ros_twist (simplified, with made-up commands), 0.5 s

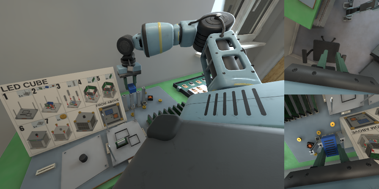R 484 -400 987, 0 -1 -100, 51 86 0, 36. L 346 381 1083, 0 0 -100, -97 25 0, 26. Base. Head -55 38. Camera 178 -71 1277, 45 -65 -62, -82 -57 0

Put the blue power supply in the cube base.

right_twist: {linear: {x: -0.091, y: 0.208, z: 0.044}, angular: {x: 0.01, y: 0.00, z: 1.03}}
right_gripper: {position: 0.000}
left_twist: {linear: {x: 0.000, y: 0.000, z: 0.000}, angular: {x: 0.00, y: 0.00, z: 0.00}}
left_gripper: {position: 0.026}
cmd_vel: {linear: {x: 0.000, y: 0.000}, angular: {z: 0.000}}
head: {pan: 0.00, tilt: 0.00}
